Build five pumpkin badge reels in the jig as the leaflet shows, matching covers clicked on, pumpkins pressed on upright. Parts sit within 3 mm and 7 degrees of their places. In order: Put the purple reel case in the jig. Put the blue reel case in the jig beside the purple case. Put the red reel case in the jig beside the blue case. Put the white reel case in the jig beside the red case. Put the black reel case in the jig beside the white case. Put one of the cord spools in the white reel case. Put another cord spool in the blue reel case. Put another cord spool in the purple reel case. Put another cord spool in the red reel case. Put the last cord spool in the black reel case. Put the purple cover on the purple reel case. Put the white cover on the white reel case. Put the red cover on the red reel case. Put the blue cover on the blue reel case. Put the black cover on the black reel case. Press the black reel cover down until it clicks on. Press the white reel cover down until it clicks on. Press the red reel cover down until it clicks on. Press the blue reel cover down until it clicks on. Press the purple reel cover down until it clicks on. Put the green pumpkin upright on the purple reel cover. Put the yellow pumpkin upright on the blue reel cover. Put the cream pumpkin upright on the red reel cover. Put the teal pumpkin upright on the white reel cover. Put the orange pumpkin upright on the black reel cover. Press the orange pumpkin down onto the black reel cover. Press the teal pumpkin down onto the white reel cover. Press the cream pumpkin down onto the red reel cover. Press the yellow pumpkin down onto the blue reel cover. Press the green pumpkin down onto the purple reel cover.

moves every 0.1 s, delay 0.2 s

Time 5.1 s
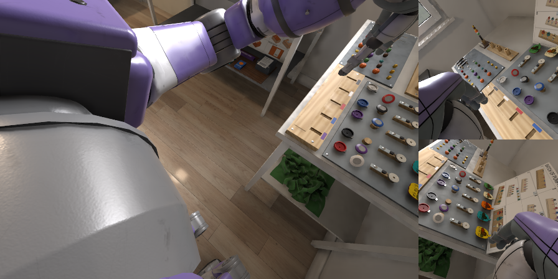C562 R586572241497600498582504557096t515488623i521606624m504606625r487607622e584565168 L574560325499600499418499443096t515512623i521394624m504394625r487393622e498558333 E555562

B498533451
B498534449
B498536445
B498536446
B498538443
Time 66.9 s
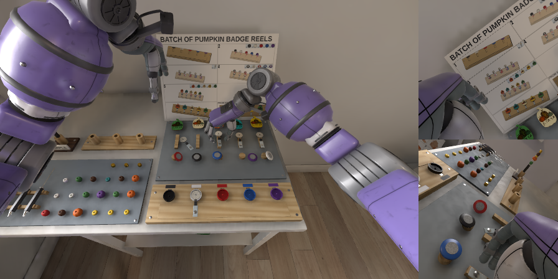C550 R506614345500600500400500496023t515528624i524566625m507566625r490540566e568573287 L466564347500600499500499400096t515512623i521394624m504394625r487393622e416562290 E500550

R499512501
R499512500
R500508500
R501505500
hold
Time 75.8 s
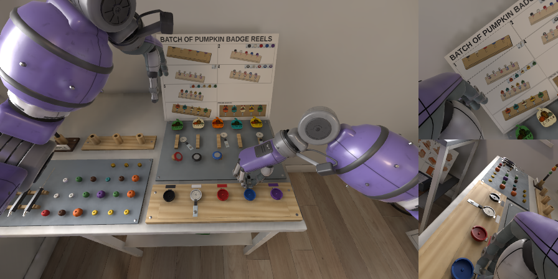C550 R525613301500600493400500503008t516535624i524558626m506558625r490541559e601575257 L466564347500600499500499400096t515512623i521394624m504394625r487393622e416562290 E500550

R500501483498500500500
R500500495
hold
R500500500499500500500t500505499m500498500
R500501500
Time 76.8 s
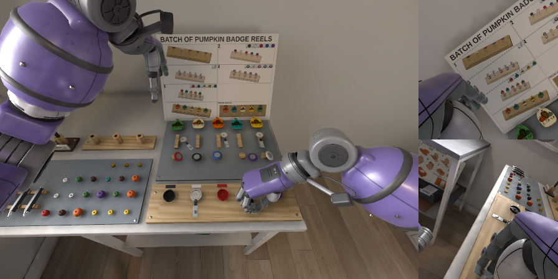C550 R525614288497599486400497502009t515534624i524558626m507559626r490541559e606574250 L466564347500600499500499400096t515512623i521394624m504394625r487393622e416562290 E500550

hold
hold
hold
Rt500503500i500498500m500499500
R500501500499500500500t500501500i500500501m500499500
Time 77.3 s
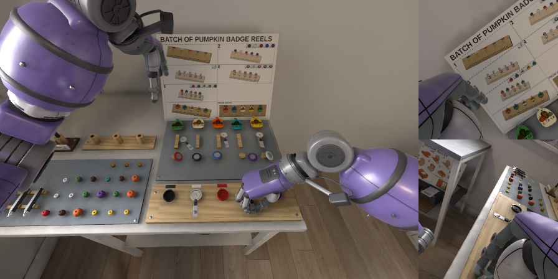C550 R525615288497599486400497501008t515534624i524558626m506558625r490541559e606575249 L466564347500600499500499400096t515512623i521394624m504394625r487393622e416562290 E500550

Rt500499500i500501500m500501500
R500500500500500500500t500499499i500502499m500502500
R501497499t500498499i500503499m500504500
R501495500t500497500i500503500m500504500
R500493501t500495500i500507500m500506500r500499502
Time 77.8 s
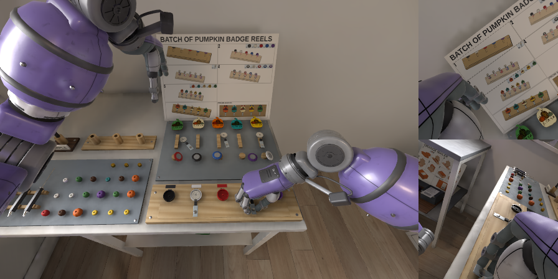C550 R525615288497599485400497501011t515532624i524559625m506559625r490541559e605575250 L466564347500600499500499400096t515512623i521394624m504394625r487393622e416562290 E500550

R501494505r500499504
R505496517502499499500i500504500r500499505
R510499530503499499500r500500504
R512500539503499499500
R514500544503500499500
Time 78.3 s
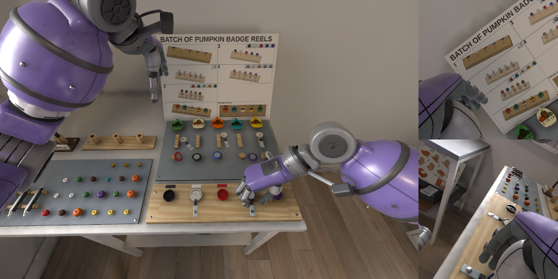C550 R526613293497599487400497500023t515528624i524566625m507566625r490540564e605574251 L466564347500600499500499400096t515512623i521394624m504394625r487393622e416562290 E500550

R515500548504500499500r500500501
R515500548504500499500
R515500548504500499500
R515500547504499499500
R515500546504499499500
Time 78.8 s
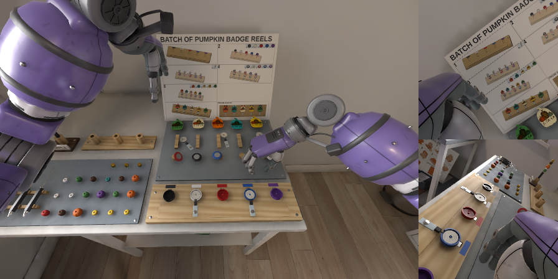C550 R534613317498600492400498500023t515527624i524566626m507566625r490540566e599574262 L466564347500600499500499400096t515512623i521394624m504394625r487393622e416562290 E500550

R515500546504500499500
R513501540504500498500
R510502532
R505502518503500499500
R502501506
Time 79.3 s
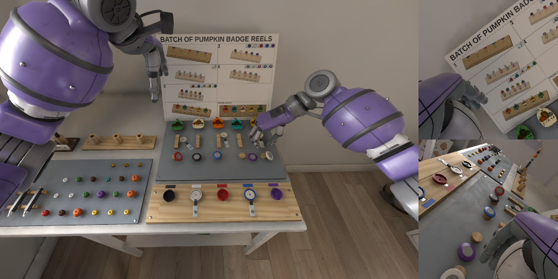C550 R542613340500600498400500498023t515527624i524566626m507566625r490540566e590571275 L466564347500600499500499400096t515512623i521394624m504394625r487393622e416562290 E500550

R501500500
hold
R500501500
R500506501
R501511501
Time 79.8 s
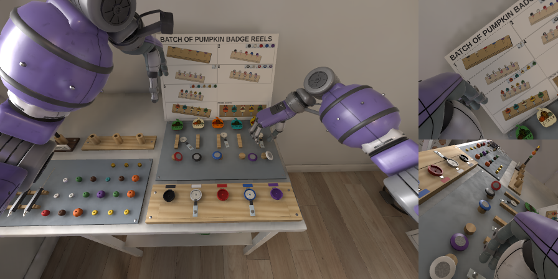C550 R543613343500600500400500498023t515527624i524566626m507566625r490540566e588571277 L466564347500600499500499400096t515512623i521394624m504394625r487393622e416562290 E500550

R501512500
R500510499
R499506500
hold
R500500500
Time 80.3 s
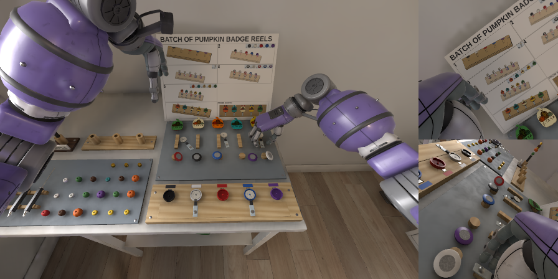C550 R543618343500600500400500499023t515527624i524566626m507566625r490540566e587572277 L466564347500600499500499400096t515512623i521394624m504394625r487393622e416562290 E500550

hold
Rt500502500i500497500m500498500
Rt500504500i500494500m500495500
hold
Rt500503500i500494500m500495500
Rt500503500i500494500m500495500
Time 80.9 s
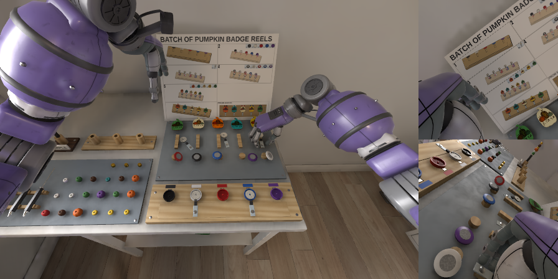C550 R543618343500600500400500499017t515530624i524562626m507563625r490540566e587572277 L466564347500600499500499400096t515512623i521394624m504394625r487393622e416562290 E500550

Rt500503500i500499499m500495500
Rt500503500i499500499m500500499
Rt500504500m500501499
hold
Rt500502500
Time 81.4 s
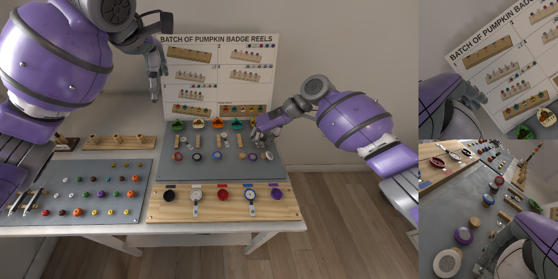C550 R543618343500600500400500499011t515534624i524560625m507560625r490540566e587572277 L466564347500600499500499400096t515512623i521394624m504394625r487393622e416562290 E500550

Rt500502499i500497499m499497499r500500499
Rt500504499m499496499r500500497
Ri499496499
R500499500t500504499m500497499r500500497
R500497500r500500497
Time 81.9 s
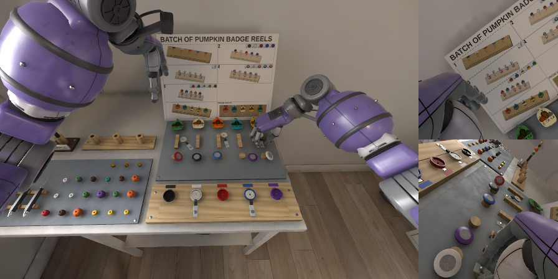C550 R543618343500600500400500499009t515536624i524560625m506560625r490540564e587572277 L466564347500600499500499400096t515512623i521394624m504394625r487393622e416562290 E500550

R501496500
R501496500r500501498
R500497500
hold
hold
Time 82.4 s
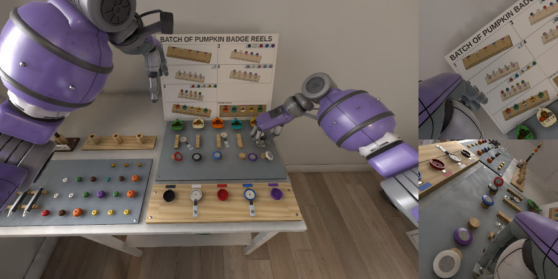C550 R543617343500600500400500499009t515535624i523559625m506559625r490541560e587572277 L466564347500600499500499400096t515512623i521394624m504394625r487393622e416562290 E500550

hold
R500495500
R500491500e503494502
R500488499e505493501
R500489495499500500500i500498499r500500499
R500494483498500500500
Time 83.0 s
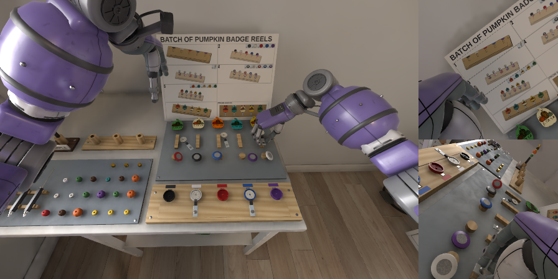C550 R543614343501600500400501498009t515535624i523559625m506559625r490541560e588571277 L466564347500600499500499400096t515512623i521394624m504394625r487393622e416562290 E500550

R500498471497500500500
R501500461497500500500
R501500455497500500500
R501501453497500500500
R501501453496500500500
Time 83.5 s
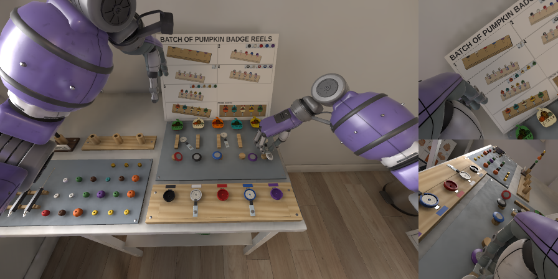C550 R543612329501600497400501499009t515535624i523559625m506559625r490541559e595571270 L466564347500600499500499400096t515512623i521394624m504394625r487393622e416562290 E500550

R501500453496500500500
R500500453496500500500
R500500454496500500500e521486472
R501500455496500500500
R501501460496500500500
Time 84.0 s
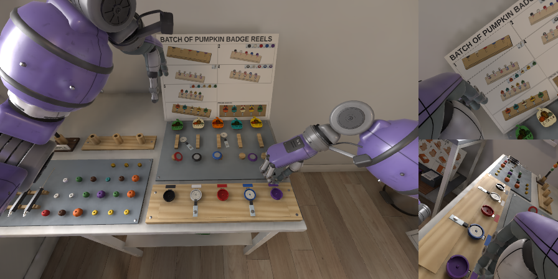C550 R543612304502600492400502499009t515535624i523559625m506559625r490541559e607570254 L466564347500600499500499400096t515512623i521394624m504394625r487393622e416562290 E500550

R500501468497500500500
R500501482498500500500
hold
hold
hold
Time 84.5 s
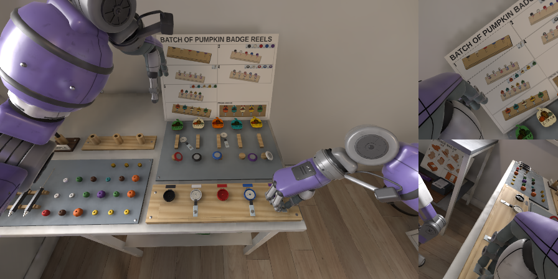C550 R543612288502599487400502499009t515535624i523559625m506559625r490541559e615563243 L466564347500600499500499400096t515512623i521394624m504394625r487393622e416562290 E500550

hold
R500503500501499499500
R500507500502498499500
R499507500
R500506500
hold
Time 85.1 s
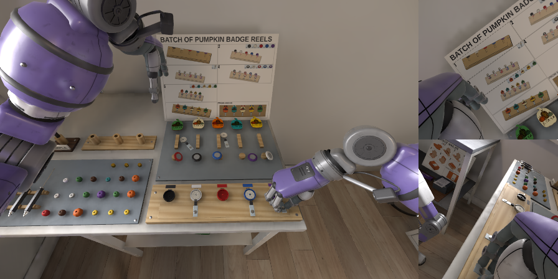C550 R543614288503599488400503497009t515535624i523559625m506559625r490541559e614563243 L466564347500600499500499400096t515512623i521394624m504394625r487393622e416562290 E500550

hold
hold
Rt500503499i500499500m500499500
R500500500499500499500t500499500i500499500m500499500
Ri500501500m500501500
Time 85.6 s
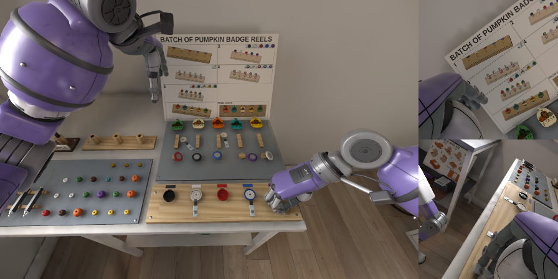C550 R543615288503599489400503497009t515535624i523559625m506559625r490541559e614564243 L466564347500600499500499400096t515512623i521394624m504394625r487393622e416562290 E500550

R500499500500500500500t500498500i500502500m500502500
R500497500t500498500i500503500m500503500
R500494499t500497500i500503500m500503500
R500493500t500495500i500504500m500504500r500499503
R500494500m500504500r500499505
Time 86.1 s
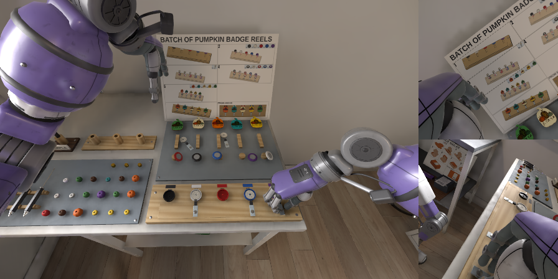C550 R543615288504599488400503497014t515533624i524562625m506562625r490541559e614564243 L466564347500600499500499400096t515512623i521394624m504394625r487393622e416562290 E500550

R500496500r500499505
Ri500501500r500500504
hold
hold
Rt500498500i500503501m500499500
Rt500490502i499512503m499492494
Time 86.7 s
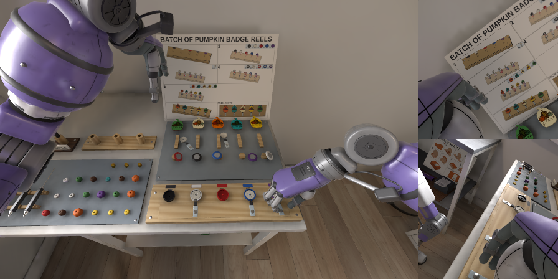C550 R543612288504599488400503497022t515528624i524565625m506566625r490540566e614563243 L466564347500600499500499400096t515512623i521394624m504394625r487393622e416562290 E500550

Rt500476502i497526502m499479476
Rt501467500i496533499m500478459
Rt501470497i493527496m501488464
Rm501499476
Rt500492498i496505498m500500489
Rm500500494
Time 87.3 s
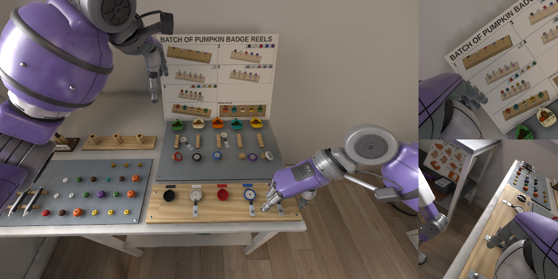C550 R543612288504599488400503497061t515496625i519601626m506543586r490540566e614563243 L466564347500600499500499400096t515512623i521394624m504394625r487393622e416562290 E500550

hold
R498500505501501500500t500505501i500494501
R494500513501503500500t500511501i500489501
R491501519501504500500t500512501i500488501
R490501520501504500500t500511499i500488495
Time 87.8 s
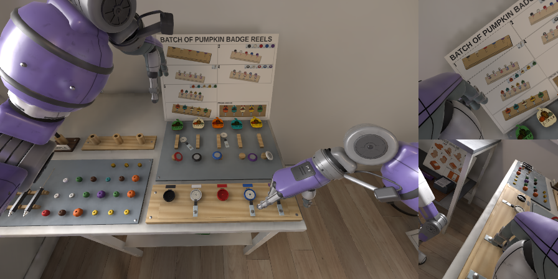C550 R543612289504599489400503498069t515489623i515604624m506543575r490540566e614563243 L466564347500600499500499400096t515512623i521394624m504394625r487393622e416562290 E500550

R490501521502505500500t500510494i500486487
R488500524502505500500t500512486i501487483
R487500526502505500500t500511484i501490488
R487500527502505500500t500509488i501490495
R487500527501505500500t501511494i501490499
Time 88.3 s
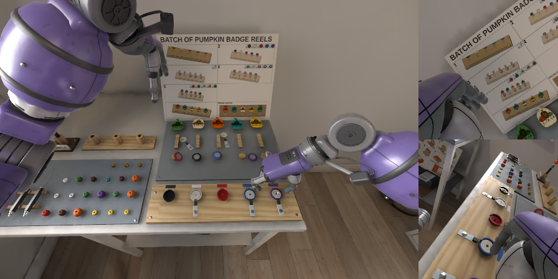C550 R538613300503600490400503506037t516509619i516580613m506543575r490540566e608570251 L466564347500600499500499400096t515512623i521394624m504394625r487393622e416562290 E500550

R487500526501504500500t501510498i500495500
R487500526502504500500t501504499i501496500
R487500526502505500500
R487500526502505500500t500499500
R487500526502505500500t500502500i500499500
